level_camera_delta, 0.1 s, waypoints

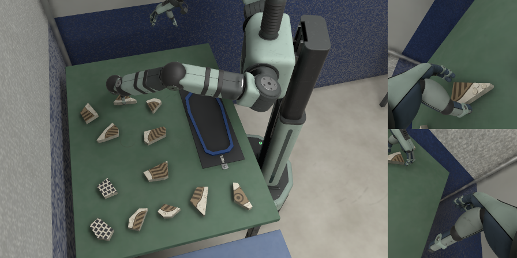R -121 967 1239, 1 100 0, -100 1 7, 81, tips 13 -10 103, 18 89 104, 3 90 105, -11 90 102. L -301 1148 993, 1 100 0, 29 0 -96, 63, tips 13 -2 104, 20 -77 105, 5 -77 105, -8 -34 55. Base. Camera 1178, 0 81 58, 100 0 0

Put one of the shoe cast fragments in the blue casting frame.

R500500500500500501500 L500508500500500500499t500499500i500500500m500501501r500500500 B501500500
